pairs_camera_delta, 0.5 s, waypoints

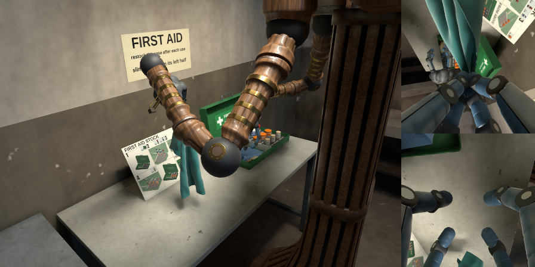R 245 64 1531, -6 97 25, -5 25 -97, 69, tips 0 -45 179, 44 0 179, 0 44 179, -44 0 179. L -87 -113 1172, 28 43 86, -94 31 15, 0, tips 0 9 181, 10 0 184, 1 -10 184, -9 0 183. Base. Camera 1678, -5 -92 -40

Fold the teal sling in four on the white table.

R: position x=-21 y=+1 z=-8 rotation rx=-8.6 ry=-6.0 rz=+4.8 grip=+1 thumb thumb_x=+0 thumb_y=+0 thumb_z=+0 index index_x=+0 index_y=+0 index_z=+0 middle middle_x=+0 middle_y=+0 middle_z=+0 ring ring_x=+0 ring_y=+0 ring_z=+0 | L: position x=+1 y=-12 z=-2 rotation rx=+1.2 ry=+5.5 rz=+4.8 thumb thumb_x=+0 thumb_y=-29 thumb_z=-20 index index_x=-45 index_y=+0 index_z=-31 middle middle_x=+0 middle_y=+45 middle_z=-31 ring ring_x=+45 ring_y=+0 ring_z=-31 | base forward=+0 left=+0 turn_left=+0.0
